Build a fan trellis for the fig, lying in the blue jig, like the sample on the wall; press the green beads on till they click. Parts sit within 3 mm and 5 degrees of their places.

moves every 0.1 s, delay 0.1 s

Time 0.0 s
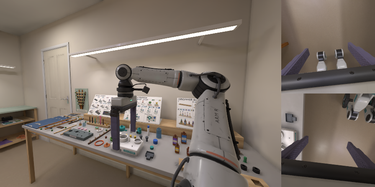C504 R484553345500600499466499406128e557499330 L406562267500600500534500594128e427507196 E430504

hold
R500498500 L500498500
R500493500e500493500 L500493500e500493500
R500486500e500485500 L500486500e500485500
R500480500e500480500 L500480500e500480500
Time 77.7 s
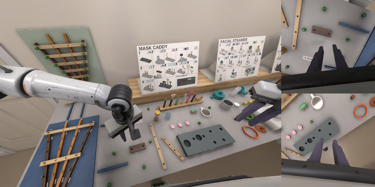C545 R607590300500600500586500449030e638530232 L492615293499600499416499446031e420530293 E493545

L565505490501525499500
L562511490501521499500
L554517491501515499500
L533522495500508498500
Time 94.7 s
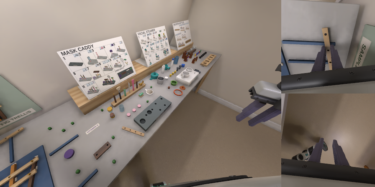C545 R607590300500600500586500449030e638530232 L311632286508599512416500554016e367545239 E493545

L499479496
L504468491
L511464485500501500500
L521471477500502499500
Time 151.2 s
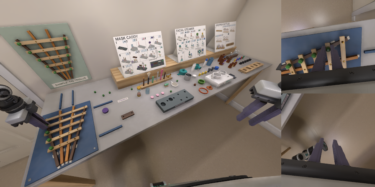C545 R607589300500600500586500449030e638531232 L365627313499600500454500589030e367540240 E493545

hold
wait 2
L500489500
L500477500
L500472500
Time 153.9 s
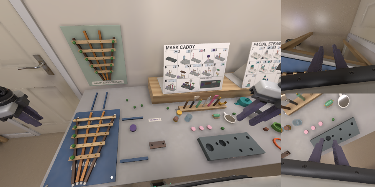C545 R607589300500600500586500449030e638531232 L365615313500600500454500589030e366537239 E493545

hold
hold
L508498504
L519496509
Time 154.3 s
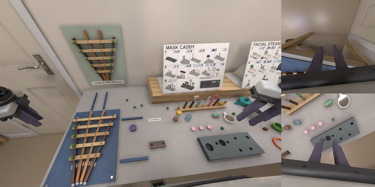C545 R607589300500600500586500449030e638531232 L365615313500600500454500589030e366537239 E493545

L535496518500500499500
L549499525501500498500
L557501528501500498500
L559500529501500498500
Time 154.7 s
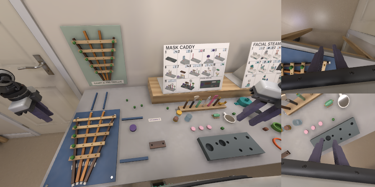C545 R607589300500600500586500449030e638531232 L382614322502600501454500589030e370538249 E493545

L560500530501500497500e519500537
L560500530502500497500e522498538
L560500530502500497500
L560499530502500497500
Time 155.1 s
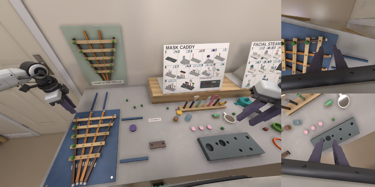C545 R607589300500600500586500449030e638531232 L409614335505600503454500589030e380537266 E493545

L561500530502500497500
L561500530502500497500
L560500530
L560500530502500498500
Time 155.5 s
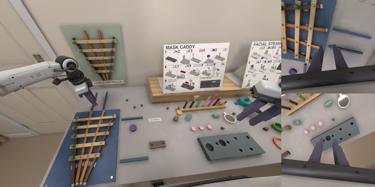C545 R607589300500600500586500449030e638531232 L439614350509599504454500589030e396539282 E493545

L560501530502501497500
L559503530502500497500
L556510528502500498500
L549518525502500498500
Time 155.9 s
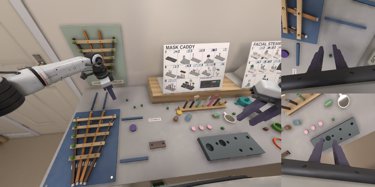C545 R607589300500600500586500449030e638531232 L462615361513599506454501589030e420542293 E493545

L531523516
L512523507
L502514504
hold
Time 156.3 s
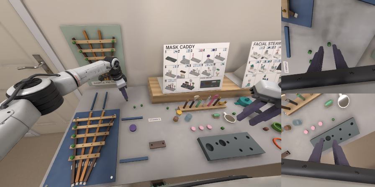C545 R607589300500600500586500449030e638531232 L473625367514599506454501589030e433547295 E493545

L499500501
hold
hold
hold
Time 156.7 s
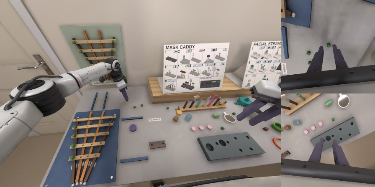C545 R607589300500600500586500449030e638531232 L473625367514599507454500589030e432547295 E493545

hold
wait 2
L500509501
L501518502
L503522502
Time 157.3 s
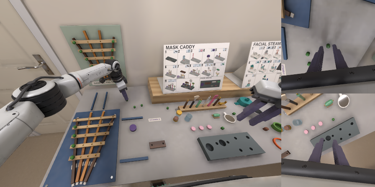C545 R607589300500600500586500449030e638531232 L473628367514599507454500589030e434549295 E493545

L503519501
L501511501
hold
L500500500
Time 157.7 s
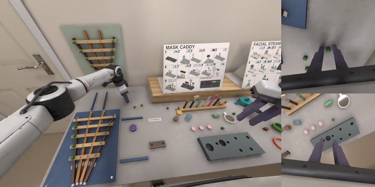C545 R607589300500600500586500449030e638531232 L474634368514599507454500589030e438552294 E493545

L500500500500500500470
L500500500
hold
hold
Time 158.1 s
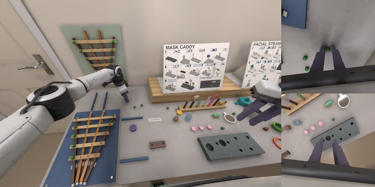C545 R607589300500600500586500449030e638531232 L474634368514599507454500589014e438552294 E493545

hold
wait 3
L498489499
L496476497500501500500
L493464488500503500500
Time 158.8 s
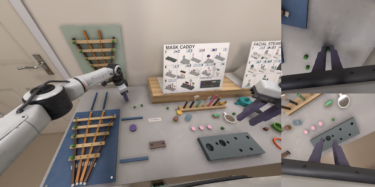C545 R607589300500600500586500449030e638531232 L473627367514599507455500589014e433549295 E493545

L490459477500505500500
L486467463499508500500
L484481452498511500500
L483491444498513500500e449488479
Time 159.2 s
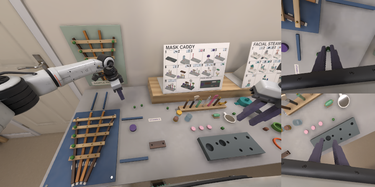C545 R607589300500600500586500449030e638531232 L467615350514599506467499594014e411541290 E493545

L482496439498514500500e453491476
Re500499500 L481499435498515500500
L481500434498516500500
L481501434498516500500
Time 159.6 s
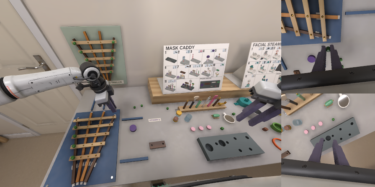C545 R607589300500600500586500449030e638531232 L458614322515599503489499599014e391539277 E493545

L481500434498516500500
L480502434498516500500e469497464
L481502434499516500500
L483506436499514500500
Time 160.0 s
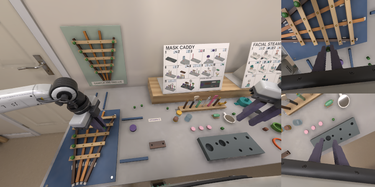C545 R607589300500600500586500449030e638531232 L451615297515599500510498600014e376539260 E493545

L484512440498512500500
L489518455498508500500
L497522477
L501518492499501500500
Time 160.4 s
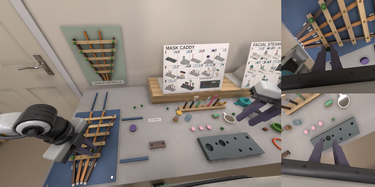C545 R607589300500600500586500449030e638531232 L447622278515599497521499598014e370542249 E493545

L501509499
hold
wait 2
L501501500
L502502501
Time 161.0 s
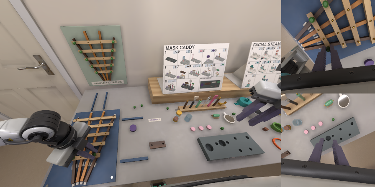C545 R607589300500600500586500449030e638531232 L447624278515599497522500598014e370543249 E493545

L501503501
L500503500
L500504500
L500504500
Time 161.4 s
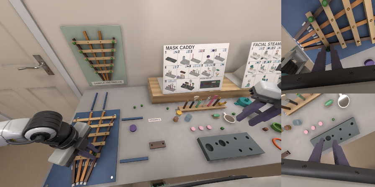C545 R607589300500600500586500449030e638531232 L447626278515599497522500598014e370544250 E493545

L500504500
L500503500
L500502500
hold
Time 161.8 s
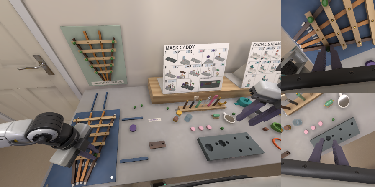C545 R607589300500600500586500449030e638531232 L447627278515599497522500598014e370545250 E493545

hold
hold
L500503500
L500505500
L500505500
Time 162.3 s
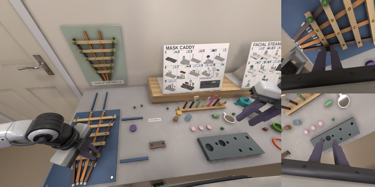C545 R607589300500600500586500449030e638531232 L447627278515599497522500598014e370545250 E493545

L500506500
hold
hold
hold
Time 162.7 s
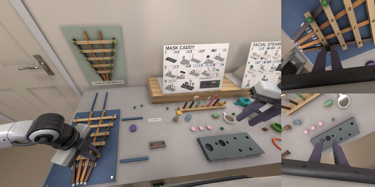C545 R607589300500600500586500449030e638531232 L447628278515599497522500598014e370545250 E493545

L500502500
L500500500
L500498500
L500497500
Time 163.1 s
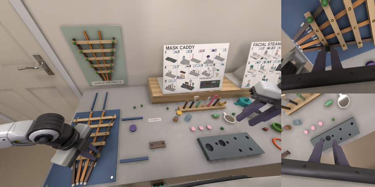C545 R607589300500600500586500449030e638531232 L447628278515599497522500598014e370545250 E493545

L500497500
hold
hold
hold
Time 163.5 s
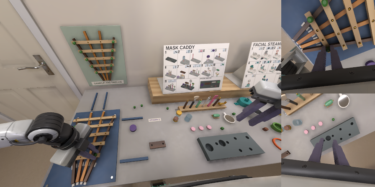C545 R607589300500600500586500449030e638531232 L447627278515599497522500598014e370545250 E493545

L500501500
L500503500501500500516
hold
hold
hold
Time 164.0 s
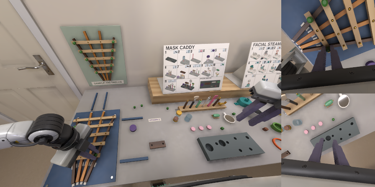C545 R607589300500600500586500449030e638531232 L447628278515599497522499598024e370545249 E493545

hold
hold
L498490500e499492499
L498480503
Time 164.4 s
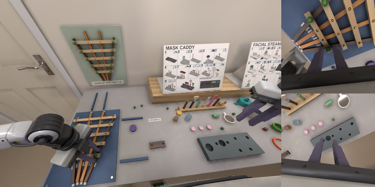C545 R607589300500600500586500449030e638531232 L447624278515599498522499598030e370543249 E493545

L503474513
L510473524499500501500
L518481535500500502500
L524491541500500503500
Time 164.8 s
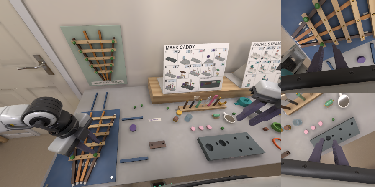C545 R607589300500600500586500449030e638531232 L451615288514599497522500598030e374539258 E493545

L526497543500500503500
L527499544501500503500e533496540
L527499544502500502500
L526500545502500503500
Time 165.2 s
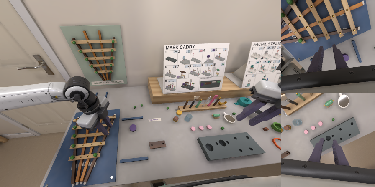C545 R607589300500600500586500449030e638531232 L463614307509600497522500598030e389538276 E493545

L526501544501500503500
L527501544501500502500
L527500545502500502500
L526501545502500503500
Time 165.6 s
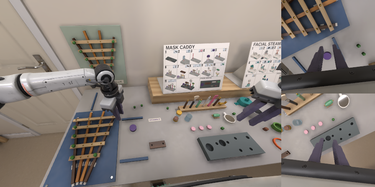C545 R607589300500600500586500449030e638531232 L475614326505600498522501598030e408539289 E493545

L526503544502500503500
L526506544502500503500
L524512542502500502500
L521519537502500502500
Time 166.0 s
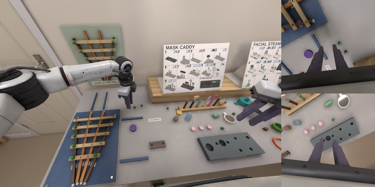C545 R607589300500600500586500449030e638531232 L487618347501600498522502598030e431541295 E493545

L512523523
L504523509
L499514503
L499505501
